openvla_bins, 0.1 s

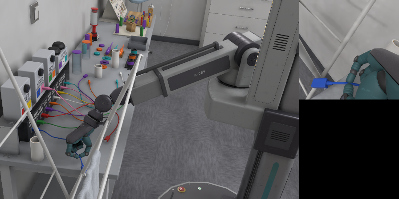R -267 225 1298, 2 98 22, -91 11 -39, 0, tips 19 40 103, 22 54 103, 7 32 71, -8 28 65, -17 31 57. Base. Camera 874, 10 -87 -48

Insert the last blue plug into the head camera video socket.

128 124 130 128 131 130 0 128 128 128 128 128 128 128 128 128 128 128 128 128 128 128 128 128 128
